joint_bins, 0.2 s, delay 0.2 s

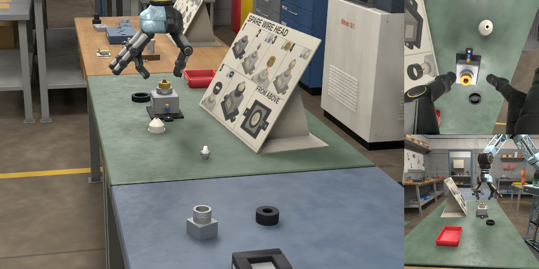R joints 26 36 42 106 -31 50 -133, 695 56 1012, 0 0 -100, -96 28 0, 64, tips 0 -45 175, 30 125 157, 0 42 178, -30 125 157. Torso joints 534. Camera -142 -1503 1436, 50 80 -32, 85 -52 1

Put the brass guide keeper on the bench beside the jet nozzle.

126 130 127 126 127 128 130 108 128 128 128 128 128 128 128 128 128 128 128 128 128
